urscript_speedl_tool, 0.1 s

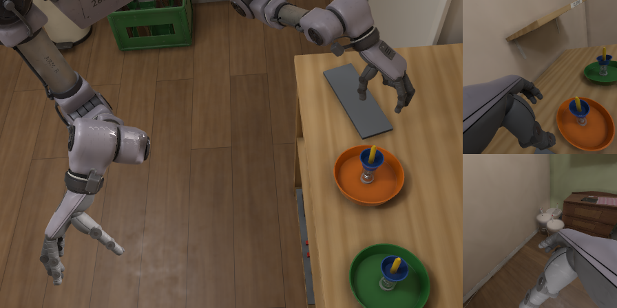R -328 839 353, 31 78 -54, -93 14 -34, 96, tips 15 -12 123, 26 105 124, 5 106 125, -16 106 122, -40 102 103. L 268 928 763, -2 98 -22, -87 9 49, 70, tips 15 -4 124, 24 -89 125, 5 -89 125, -11 -40 66, -27 -38 59. Base. Camera 1132, -7 82 56, 100 8 0

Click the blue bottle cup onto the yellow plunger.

speedl(in_tool([0.000, 0.000, 0.000, 0.00, 0.00, 0.00]), a=5) # right
rq_move(0) # right
set_thumb([0.000, 0.000, 0.000]) # right
set_index([0.000, 0.000, 0.000]) # right
set_middle([0.000, 0.000, 0.000]) # right
set_ring([0.000, 0.000, 0.000]) # right
set_little([0.000, 0.000, 0.000]) # right
speedl(in_tool([-0.003, -0.004, 0.001, 0.00, 0.00, 0.00]), a=5) # left
rq_move(69) # left
set_thumb([0.000, 0.000, 0.000]) # left
set_index([0.000, 0.000, 0.000]) # left
set_middle([0.000, 0.000, 0.000]) # left
set_ring([0.000, 0.000, 0.000]) # left
set_little([0.000, 0.000, 0.000]) # left
set_base([0.000, 0.000, 0.00])
